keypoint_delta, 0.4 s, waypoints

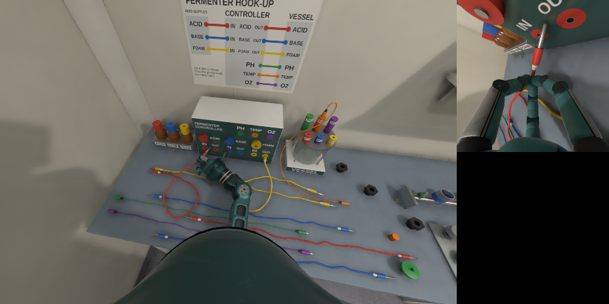R -128 646 440, -67 44 59, 30 90 -32, 1, tips 0 -11 154, 6 3 153, -7 4 153. Base. Camera 695, 0 79 61, 100 0 0

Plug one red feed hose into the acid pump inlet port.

R504498500493478508507522492t500525484i472483476m526485478 B500500500
